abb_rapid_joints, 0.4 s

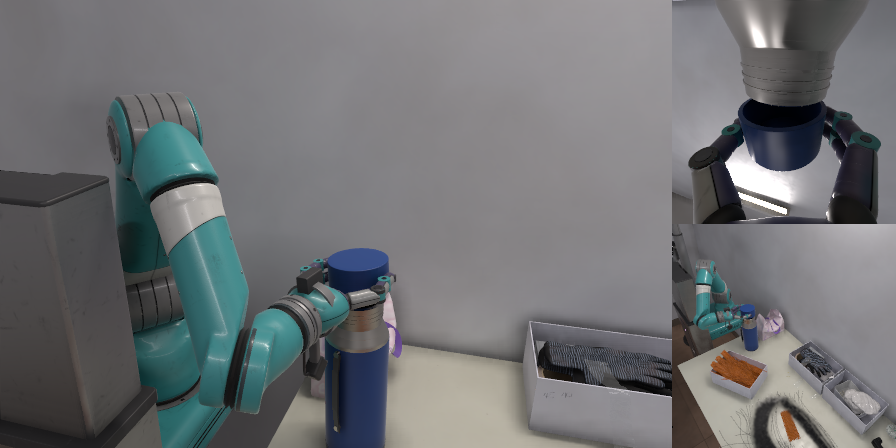R joints 130 24 118 20 133 71, 58 -318 271, 97 -26 0, 26 96 -8, 71, tips 0 -44 122, 10 41 123, -10 41 123. Torso joints 438. Camera -531 -458 566, 90 26 -35, 27 -96 0
MoveAbsJ [130.5,24.2,117.8,20.5,133.1,71.3], vmax, fine, tool0;
g_MoveTo 70.9;
Set_thumb [0.0,-43.9,122.0];
Set_index [9.7,41.5,123.0];
Set_middle [-9.7,41.4,123.1];
Set_torso [438.3];

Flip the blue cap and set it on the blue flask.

MoveAbsJ [130.5,24.6,117.9,20.6,132.8,75.6], vmax, fine, tool0;
g_MoveTo 56.2;
Set_thumb [0.0,-22.3,120.0];
Set_index [9.7,25.2,121.9];
Set_middle [-9.7,25.6,122.5];
